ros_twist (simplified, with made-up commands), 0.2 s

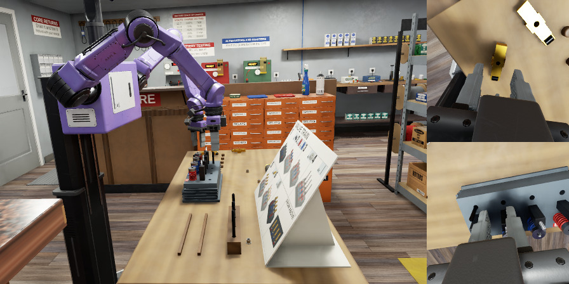R 480 -5 168, 0 0 -100, 9 -100 0, 26. L 334 367 79, 0 0 -100, 86 -51 0, 42. Base. Camera 663 -1134 474, -16 96 -25, 99 15 -5

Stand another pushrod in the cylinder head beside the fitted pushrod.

right_twist: {linear: {x: 0.070, y: -0.219, z: 0.021}, angular: {x: 0.00, y: 0.00, z: 0.00}}
right_gripper: {position: 0.026}
left_twist: {linear: {x: 0.000, y: 0.000, z: 0.000}, angular: {x: 0.00, y: 0.00, z: 0.00}}
left_gripper: {position: 0.042}
cmd_vel: {linear: {x: 0.000, y: 0.000}, angular: {z: 0.00}}
